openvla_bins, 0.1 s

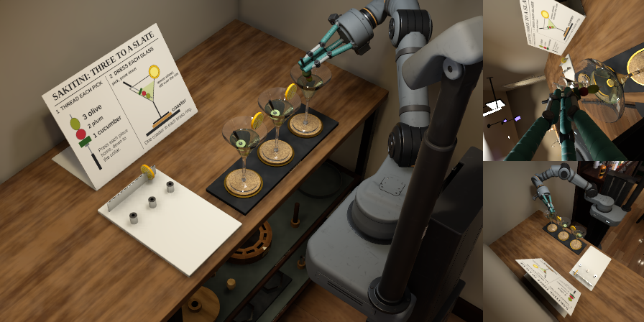R 173 -259 1778, -80 60 -3, 2 7 100, 9. Camera 1369, 1 -69 -73

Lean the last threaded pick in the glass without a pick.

128 129 129 128 128 128 18
